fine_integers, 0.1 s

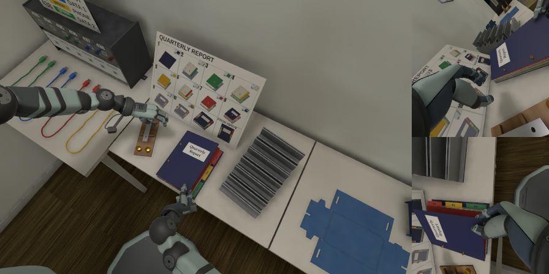R 415 6 58, 84 46 -29, -10 -39 -91, 0, tips 13 33 104, 20 45 106, 6 44 105, -8 36 47. L 563 206 97, 14 -27 -95, -47 83 -31, 33, tips 12 -16 104, 20 -62 105, 5 -62 105, -9 -34 55. Base. Camera 306 -150 841, 36 22 -91, 48 -88 -2
41495,614,5796,-18341,7351,-9248,0,1342,3345,10393,1990,4489,10563,602,4384,10512,-838,3634,4661,56325,20552,9723,-7644,29425,-4672,3333,1232,-1637,10432,1978,-6242,10540,521,-6219,10528,-864,-3364,5519,0,0,0

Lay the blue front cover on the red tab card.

41495,634,5817,-18327,7341,-9252,0,1346,3332,10386,2010,4535,10563,585,4443,10500,-837,3642,4664,56371,20705,9812,-7662,29461,-4622,3401,1243,-1574,10433,1975,-6278,10538,517,-6255,10524,-864,-3365,5509,6,14,-2
